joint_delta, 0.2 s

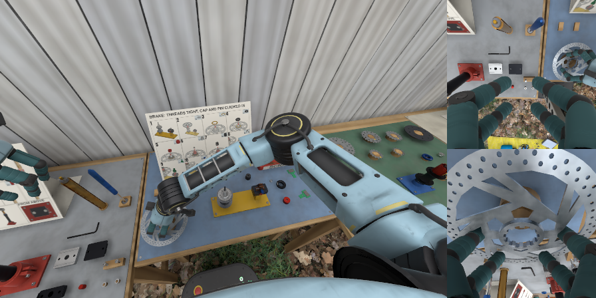R joints 83 1 -113 96 -114 44 120, 347 166 825, 10 43 -90, -97 22 0, 79, tips 19 -47 131, 19 48 131, -19 30 131, -19 -29 131. L joints 148 81 -126 119 -73 105 -53, 369 352 1098, 0 0 -100, 0 -100 0, 24, tips 19 20 131, 19 -20 131, -19 -20 131, -19 20 131. Torso joints 698. Base. Camera 129 -14 1395, 64 -14 -76, -21 -98 0

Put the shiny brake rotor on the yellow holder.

R501502500502501500499486t500501500i500497500m500511500r500486500 L500500500500500500500501t500500500i500500500m500500500r500500500 B500500500
